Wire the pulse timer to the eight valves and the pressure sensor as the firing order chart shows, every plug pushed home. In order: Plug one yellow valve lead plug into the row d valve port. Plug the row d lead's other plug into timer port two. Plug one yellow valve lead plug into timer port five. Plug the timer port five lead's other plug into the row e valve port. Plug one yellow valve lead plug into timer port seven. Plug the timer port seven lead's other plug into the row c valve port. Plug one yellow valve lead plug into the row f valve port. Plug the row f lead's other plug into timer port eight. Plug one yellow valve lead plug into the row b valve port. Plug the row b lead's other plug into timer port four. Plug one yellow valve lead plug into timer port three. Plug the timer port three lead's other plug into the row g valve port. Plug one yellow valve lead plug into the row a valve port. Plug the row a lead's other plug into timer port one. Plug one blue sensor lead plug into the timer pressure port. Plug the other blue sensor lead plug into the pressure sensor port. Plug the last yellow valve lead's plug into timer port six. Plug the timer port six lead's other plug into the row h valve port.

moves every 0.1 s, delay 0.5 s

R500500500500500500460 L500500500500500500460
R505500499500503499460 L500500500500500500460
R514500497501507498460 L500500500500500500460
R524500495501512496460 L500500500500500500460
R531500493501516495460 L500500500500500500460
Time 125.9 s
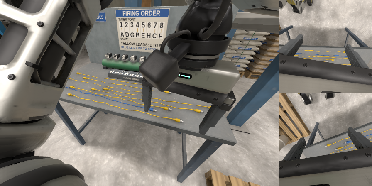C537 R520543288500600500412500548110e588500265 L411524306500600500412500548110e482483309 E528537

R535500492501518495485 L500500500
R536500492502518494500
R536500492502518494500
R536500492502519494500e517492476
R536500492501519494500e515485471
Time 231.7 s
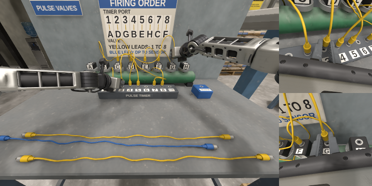C532 R554535415483543589598500518016e587512298 L477561379538543582591500458016e402518290 E500532

R500521501 L500521501
R500521501 L500521501
R500519501496501499500 L500516501
R500508501 L500508501
R500500501 L500500501
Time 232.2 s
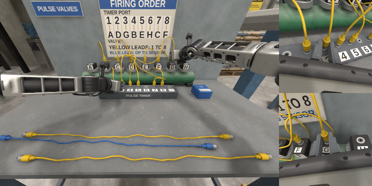C532 R554537416483540590598500518016e588514299 L478563380538540583591500458016e402521292 E500532

R501498500 L500498501
R501498500
hold
hold
R500498500500500500510 L500498500501500500510
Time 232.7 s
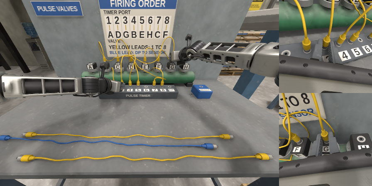C532 R554538416483541590598500518016e588514299 L478563380538541583591500458016e402522291 E500532

hold
hold
R500501500
R501498494 L497498494e496496496
R504492482 L492492484e489491489
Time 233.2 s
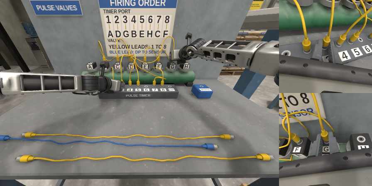C532 R554537415484542589598501518026e587513298 L478563379538543582591500458026e402520291 E500532

R506485469 L487485472
R508480459e532477471 L483480462
R508479453499499499500 L480479457499500501500
R508479451498499498500 L478479455498502503500
R507485455497497496500 L476485460496504506500e477486460
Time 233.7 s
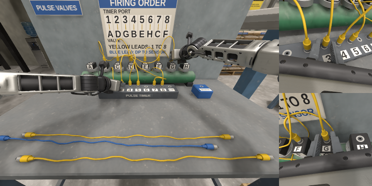C532 R554537413484543589598500518026e588513298 L477562377538543582591500458026e402520290 E500532

R506494462495495494500 L475493468493506510500e482489465
R505502470492493492500 L477499475491508513500e487495473
R503505476492492491500 L478502480491509514500e490501480
R503506478492492491500 L479504482491510514500e493503485
R503507479492493492500 L480504483491510514500
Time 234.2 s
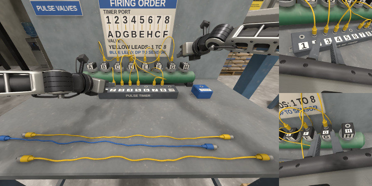C532 R559525389483544588598498520026e607502280 L465551355538546580590503456026e386513270 E500532

R503506479492493492500 L480504483491509514500
R503506479492493491500 L479503483491509514500
R503506479492492491500 L478503483491509514500
R504506479492492491500 L478503483491509515500
R504507477492492490500e503496492 L478503483491509515500
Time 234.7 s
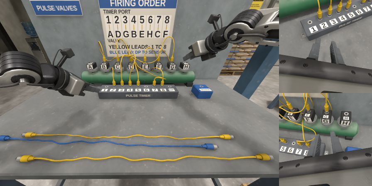C532 R561527375480558579593487533026e613501272 L453552343536567565579516441026e380513259 E500532

R505509475491492490500 L478503483491509514500
R505510473490491489500 L479503483491508513500
R506512473490490488500 L480502485491508513500
R505512473490490488500 L481501486492507512500
R506513472490490488500 L483501487493507511500
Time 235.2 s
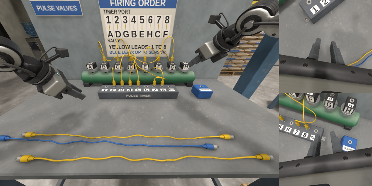C532 R562530364481571568586478547026e615502269 L443553335527583550564523427026e379513256 E500532

R506513472489490488500 L484502488494506510500
R506513472489490488500 L484502488494506510500
R506513473490490488500e499495496 L484501488494506510500e501495498
R506513472490490488500 L484501488494506510500
R507513472489490488500 L484501489493506510500
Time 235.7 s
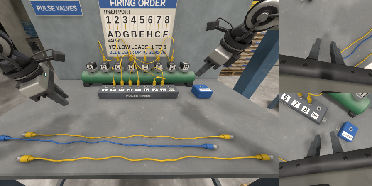C532 R566537348488586550568471567026e617501265 L431554326511594532545524414026e379512254 E500532

R507513473489490488500 L484501489493506510500
R507512473490491488500 L484501489494506510500
R507512472490491488500 L484501488494506509500
R507512472489490487500 L484500488494506509500
R507511473489490488500 L484500488494506510500
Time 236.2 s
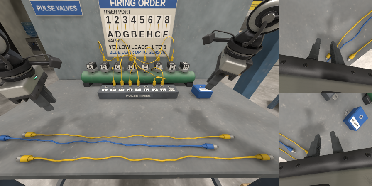C532 R569544333500595531547472584026e617500263 L423555320496598520531521407026e379511254 E500532

R506511473490490488500e497495500 L484500489494506510500
R507511473490490488500e496494500 L484500489494506510500
R507515475489490488500 L484505489493506510500
R506521479489490488500 L486512491493507511500
R505525485491491489500 L490519494493507511500
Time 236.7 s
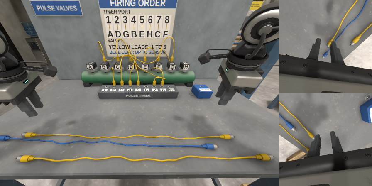C532 R572550320517597516528480594026e617499263 L415555314483598512518515403026e379511253 E500532

R503527491493493491500 L494523496494506510500e504497509
R502521496495495495500 L497520498496504507500e504496508
R501510499498498498500 L499510499498502503500
R500502500
hold
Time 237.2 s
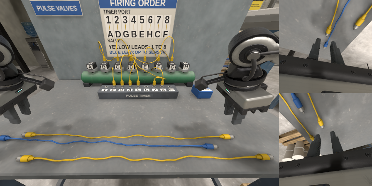C532 R576558307536593503506494600026e615498264 L407558309465594503504505400026e378512253 E500532

hold
R503508500 L497508501
R506517500 L493516500
R507523500499501500500 L491522500e494520498
R506524500e506518505 L492524500e493521498
R504521500 L495522499e496515499
